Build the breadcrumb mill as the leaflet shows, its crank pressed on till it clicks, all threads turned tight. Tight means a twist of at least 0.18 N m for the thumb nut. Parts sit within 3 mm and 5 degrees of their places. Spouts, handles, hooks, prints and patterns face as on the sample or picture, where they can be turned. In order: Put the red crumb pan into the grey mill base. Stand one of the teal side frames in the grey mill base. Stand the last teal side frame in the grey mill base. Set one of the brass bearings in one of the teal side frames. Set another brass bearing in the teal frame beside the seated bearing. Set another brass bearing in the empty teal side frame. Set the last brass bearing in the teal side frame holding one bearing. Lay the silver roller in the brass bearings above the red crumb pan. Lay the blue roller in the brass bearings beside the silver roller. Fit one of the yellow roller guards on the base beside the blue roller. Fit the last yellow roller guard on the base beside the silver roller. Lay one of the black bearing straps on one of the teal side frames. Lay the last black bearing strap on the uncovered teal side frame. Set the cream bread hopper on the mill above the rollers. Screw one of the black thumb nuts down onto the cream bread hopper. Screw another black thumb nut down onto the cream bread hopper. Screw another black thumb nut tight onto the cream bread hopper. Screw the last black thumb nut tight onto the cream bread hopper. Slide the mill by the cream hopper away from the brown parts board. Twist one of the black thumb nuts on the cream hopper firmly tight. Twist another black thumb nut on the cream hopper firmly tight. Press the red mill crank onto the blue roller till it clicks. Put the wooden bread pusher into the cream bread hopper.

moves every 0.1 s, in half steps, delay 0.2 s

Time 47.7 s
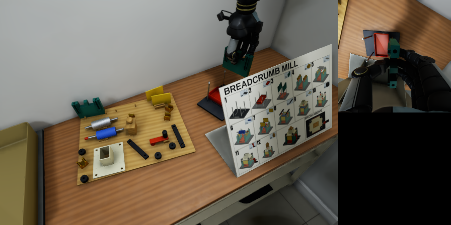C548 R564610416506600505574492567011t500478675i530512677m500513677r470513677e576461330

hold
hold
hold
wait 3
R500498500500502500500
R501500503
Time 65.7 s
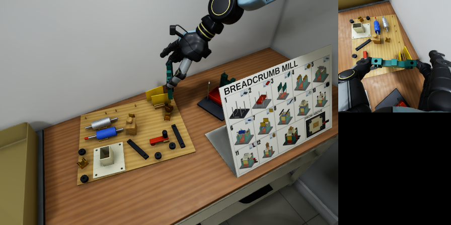C548 R500608399436577498495499600108t500432676i530597676m500563679r470607671e631498353

R627484505498444499500
R625484505498444499500e555566494
R609490505498450499500
R592498504498458499500
R563506501496470498500
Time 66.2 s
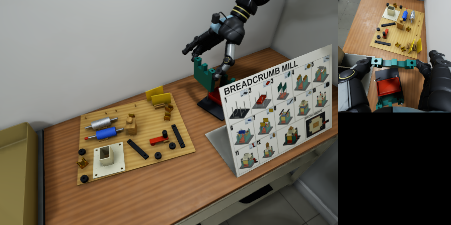C548 R533603400444577468449498586108t500432676i530597676m500563679r470607671e656518350

R538516499497480497500
R516520498
R503516499
hold
hold
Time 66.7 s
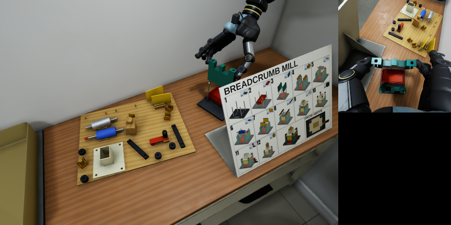C548 R546606400452576457433499574108t500432676i530597676m500563679r470607671e659524350

hold
hold
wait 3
R498500499
R496500498502498501500
R495500498
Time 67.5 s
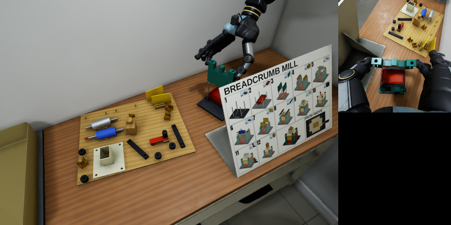C548 R546607400452577457433500574108t500432676i530597676m500563679r470607671e658525351

R495500498
hold
hold
R500500500
R500506500
